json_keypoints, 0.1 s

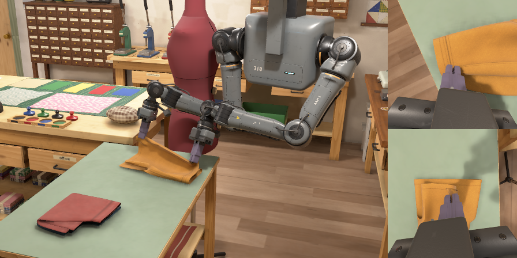R 324 -487 94, 29 -14 -95, -93 -30 -24, 2. L 354 -199 66, 53 -2 -85, -30 -94 -16, 2. Base. Camera 1712 698 795, -78 -52 -35, -56 83 1
{"right": {"points": [289.7, -470.6, 208.2, 334.2, -483.8, 97.0, 313.7, -490.4, 91.8]}, "left": {"points": [290.8, -196.6, 168.4, 350.6, -209.9, 64.6, 357.4, -188.8, 68.2]}, "base": [0.0, 0.0, 0.000]}

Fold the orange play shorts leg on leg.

{"right": {"points": [307.7, -467.8, 232.0, 355.2, -482.1, 122.2, 336.9, -488.4, 117.0]}, "left": {"points": [301.2, -197.4, 181.3, 362.7, -208.2, 78.3, 368.8, -189.0, 81.9]}, "base": [0.0, 0.1, 0.000]}
